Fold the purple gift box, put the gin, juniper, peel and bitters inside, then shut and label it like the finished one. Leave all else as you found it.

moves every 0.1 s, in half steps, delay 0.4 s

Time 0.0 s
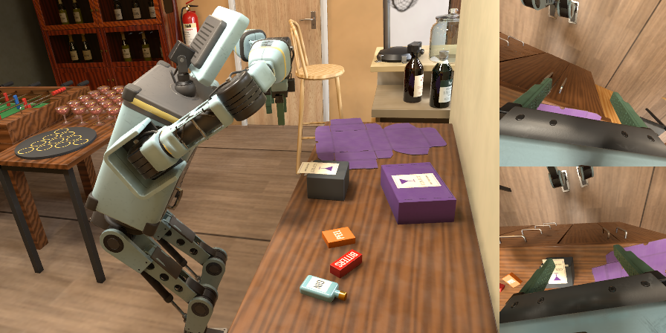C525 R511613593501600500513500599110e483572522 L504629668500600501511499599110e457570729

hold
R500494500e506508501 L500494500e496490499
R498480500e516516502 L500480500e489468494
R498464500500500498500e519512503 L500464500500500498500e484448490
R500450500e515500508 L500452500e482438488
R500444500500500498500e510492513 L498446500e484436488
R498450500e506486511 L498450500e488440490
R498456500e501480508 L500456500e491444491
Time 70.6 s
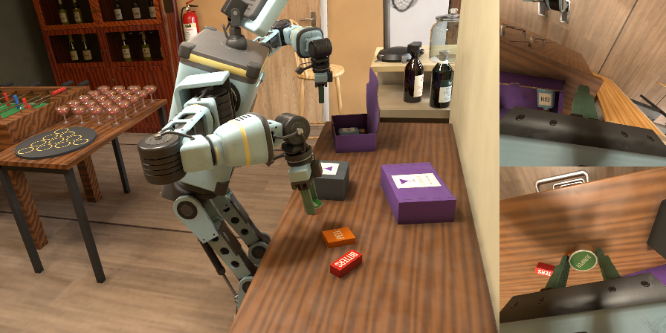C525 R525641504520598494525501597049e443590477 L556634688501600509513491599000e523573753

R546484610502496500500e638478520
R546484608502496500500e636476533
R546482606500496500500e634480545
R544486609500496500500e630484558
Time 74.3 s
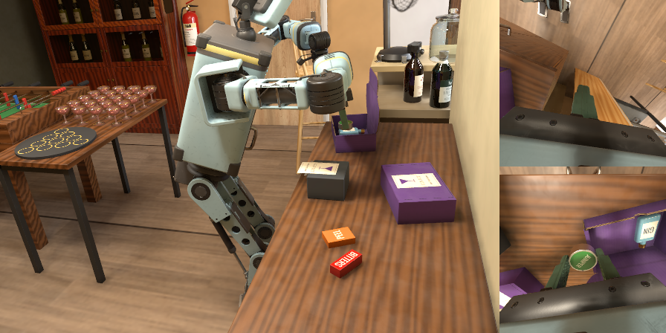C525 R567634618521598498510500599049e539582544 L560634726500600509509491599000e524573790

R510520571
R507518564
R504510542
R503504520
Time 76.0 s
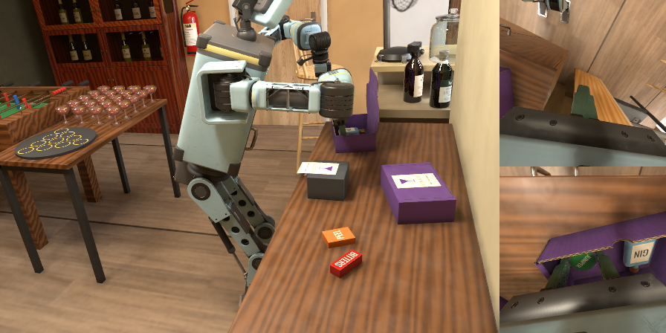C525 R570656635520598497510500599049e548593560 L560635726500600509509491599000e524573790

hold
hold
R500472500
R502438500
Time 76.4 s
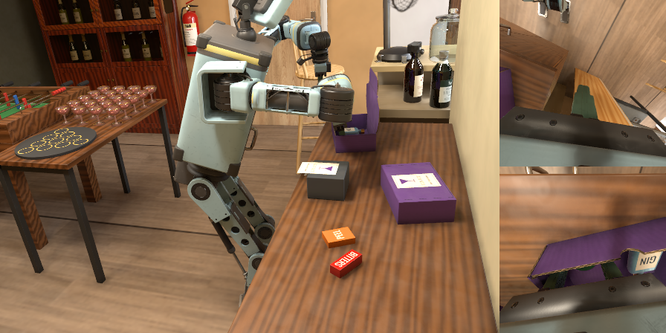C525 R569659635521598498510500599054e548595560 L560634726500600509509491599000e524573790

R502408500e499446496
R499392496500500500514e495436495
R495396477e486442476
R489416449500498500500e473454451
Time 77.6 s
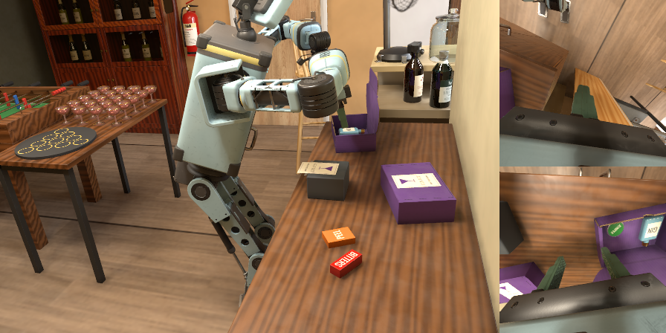C525 R563629607522598499506499600068e532581536 L560634726500600509509491599000e524573790

R473500383500494500500
R473502383500494500500
R473500383498496500500
R473498383498496500500
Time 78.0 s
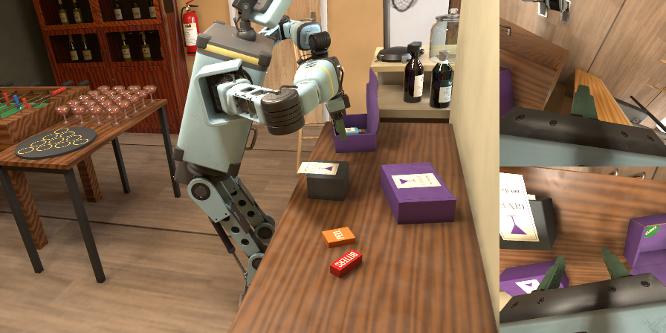C525 R556629579521598500501500600068e501584515 L560634726500600509509491599000e524573790

R475500384500494500500
R475500384500494500500
R473500383498494500500
R473500383498494500500e440508507
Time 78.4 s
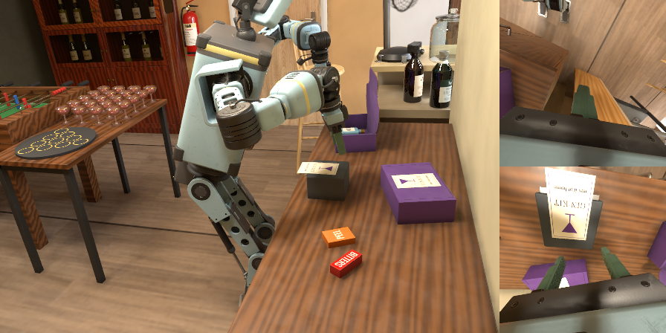C525 R550629556521598501498500600068e480587510 L560634726500600509509491599000e524573790

R475500382498494500500e453514507
R475500382498494500500
R472500381498494500500
R473504383498494500500
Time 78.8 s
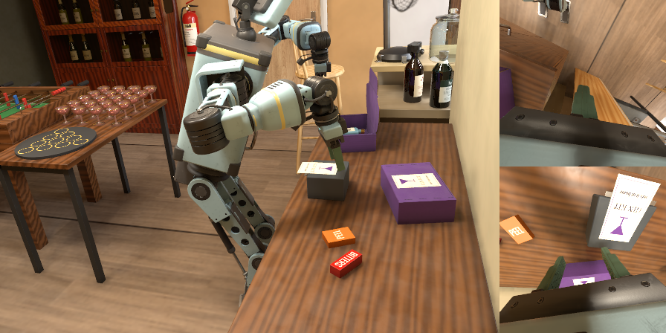C525 R543629527521598502492499600068e457589511 L560634726500600509509491599000e524573790

R477528396500494500500
R482556418500494500500
R491582453498494500500
R498592484498494500500e498506500
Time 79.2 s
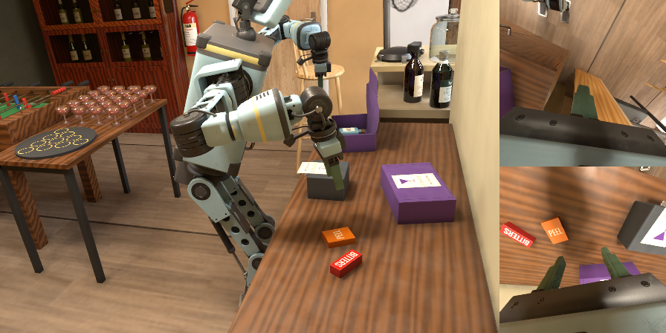C525 R538629504521598503488500599068e451590512 L560634726500600509509491599000e524573790

R500568500e502508500
R503530504
R501510504
hold
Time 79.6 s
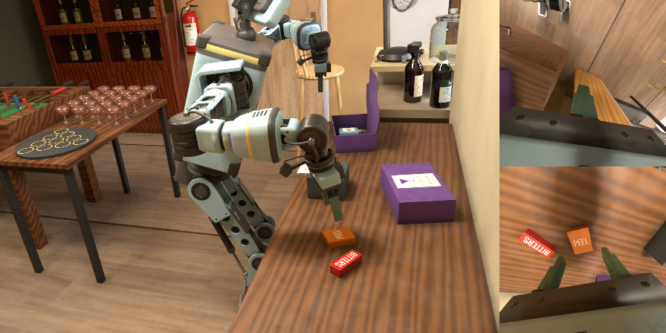C525 R534645489520598504483500599068e450590512 L560634726500600509509491599000e524573790

R500500500
hold
R502504500
R501530496
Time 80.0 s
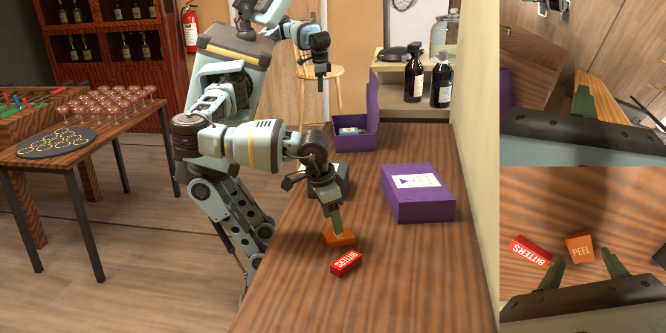C525 R534650489521598504483500599068e450590512 L560634726500600509509491599000e524573790

R499554494500500500497
R499550496500500500496
R500530498500500500497
R498514500
R498504500500500500497
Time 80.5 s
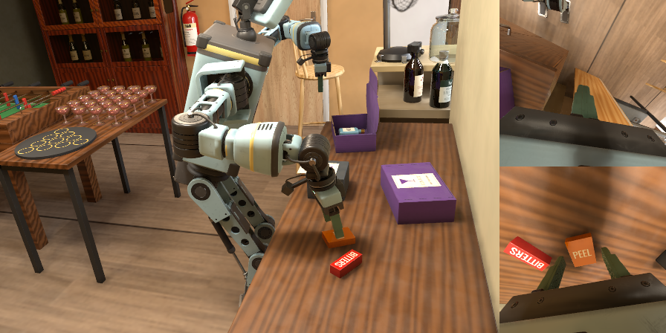C525 R534654489521598504483500599067e450590512 L560634726500600509509491599000e524573790

hold
R500500498500500500497
R500500500
R500500500500500500497
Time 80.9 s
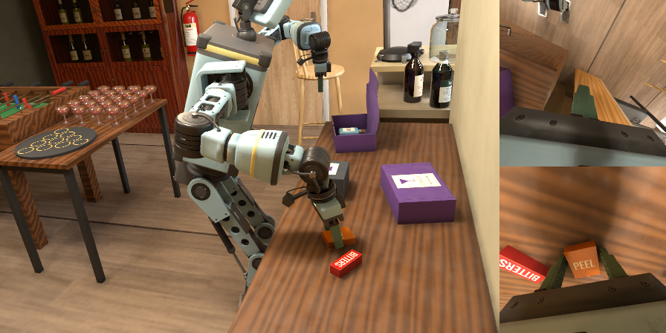C525 R534660489520598504483500599059e452590512 L560634726500600509509491599000e524573790

hold
R500500500500500500497
hold
hold
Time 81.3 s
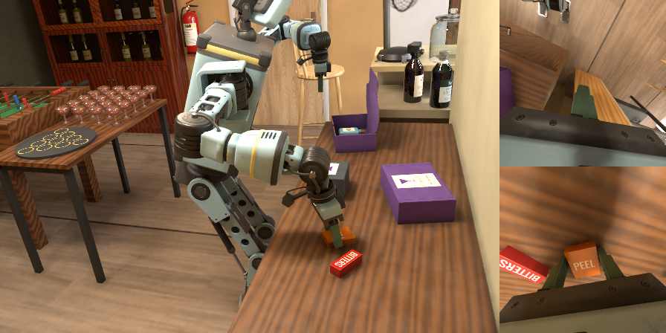C525 R534660488521598504483500599053e452590512 L560634726500600509509491599000e524573790

hold
R500484500
R500462500
R502428500
R503400506e494502501
R509402535500502500500e498506500
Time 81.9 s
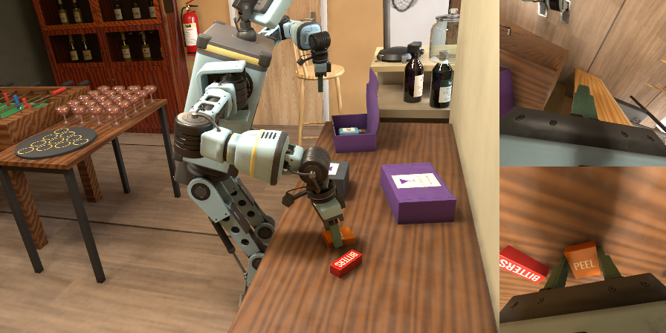C525 R534659488521598504483500599051e451590512 L560634726500600509509491599000e524573790

R516426566500504500500
R522462594500504502500
R526488611500506500500
R527500617500506500500
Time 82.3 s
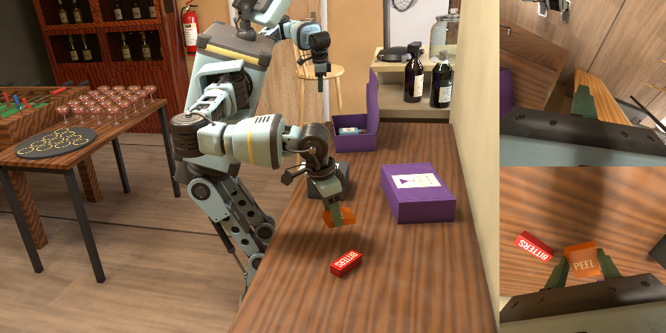C525 R535640492521598504484500599051e450590512 L560634726501600509509491599000e524572790

R525502618500506500500
R525502618502506500500
R525500618502506500500
R527500617502506500500
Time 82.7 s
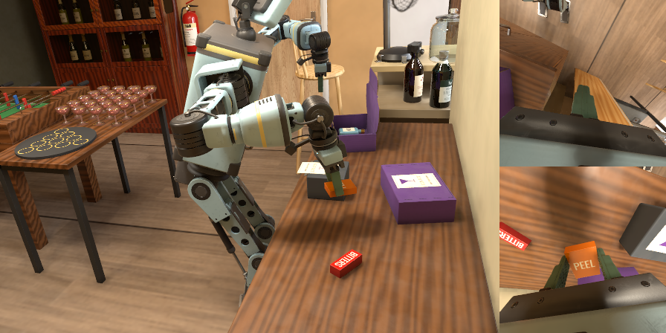C525 R540635511521598502487501599051e451590512 L560634726500600509509491599000e524572790

R527500615502506500500
R525500616502506500500
R525500616500506500500
R527500615500506500500e615486515
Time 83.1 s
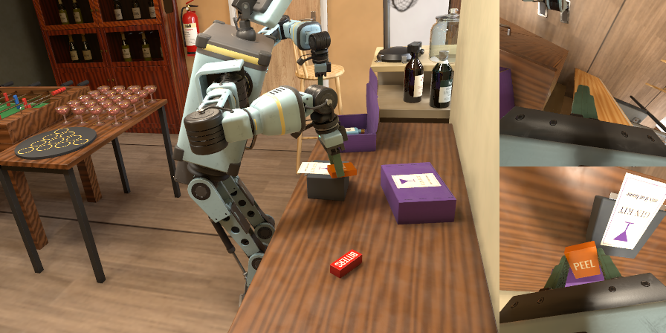C525 R546635540521598501492501600051e464588510 L560634726500600509509491599000e524572790

R527500617502506500500
R529500615502506500500
R531504615500506502500
R543504611500506500500e627490564
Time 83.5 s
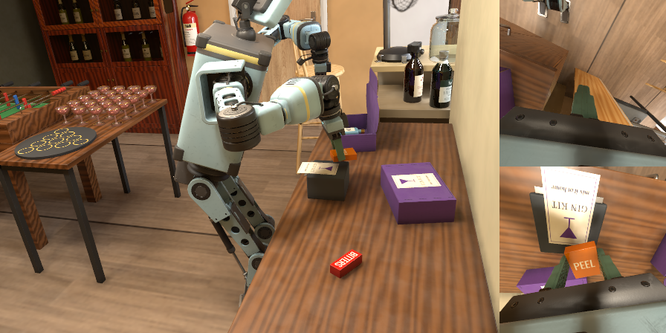C525 R552635566521598500497501600051e487587511 L560634726501600509509491599000e524572790

R548506608502506500500e616488574
R552506606502506500500
R552506606500506500500
R554508607500506498500
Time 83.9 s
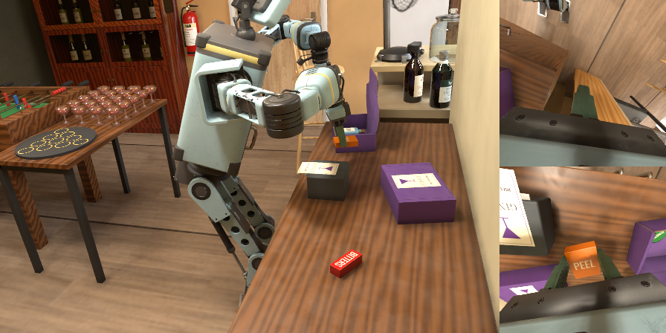C525 R560636591520598499501501600051e515585522 L560634726500600509509491599000e524572790

R554508607502506498500
R551508602502506500500e563498600
R546506590500504500500
R531504560
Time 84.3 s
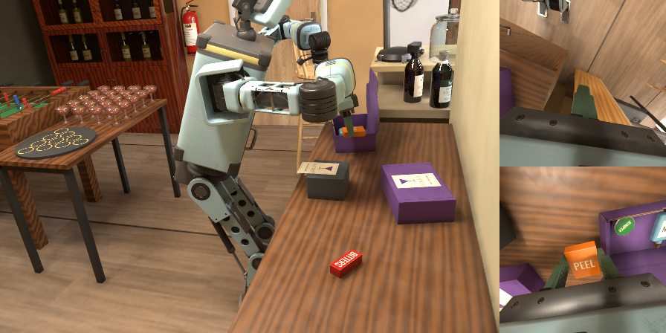C525 R570637611520598498506501600051e532584536 L560634726500600509509491599000e524573790

R516500526502500498500
R505500505
hold
hold
